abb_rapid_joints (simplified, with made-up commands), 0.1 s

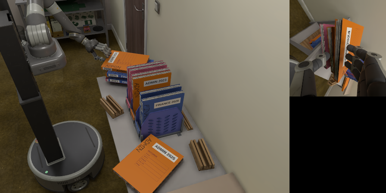R joints -81 66 -31 114 -59 36 145, 496 199 145, 60 -55 -58, 43 -39 81, 48, tips 0 -37 176, 30 35 179, 0 35 179, -30 35 178. Torso joints 867. Base. Camera -14 -1356 1181, 36 65 -67, 88 -48 1
MoveAbsJ [-81.3,66.2,-30.9,113.6,-59.3,36.5,145.5], v10, fine, tool0;
g_MoveTo 48.3;
Set_thumb [0.0,-36.7,176.3];
Set_index [30.3,35.3,178.8];
Set_middle [0.0,34.8,178.6];
Set_ring [-30.3,35.0,178.3];
Set_torso [867.0];
Set_base [0.0,0.0,0.0];

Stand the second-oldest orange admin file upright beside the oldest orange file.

MoveAbsJ [-80.6,67.0,-31.5,113.3,-59.6,35.3,146.0], v40, fine, tool0;
Set_thumb [0.0,-36.4,176.2];
Set_index [30.3,35.5,178.8];
Set_middle [0.0,34.3,178.6];
Set_ring [-30.3,34.5,178.2];
Set_base [0.1,0.0,0.0];
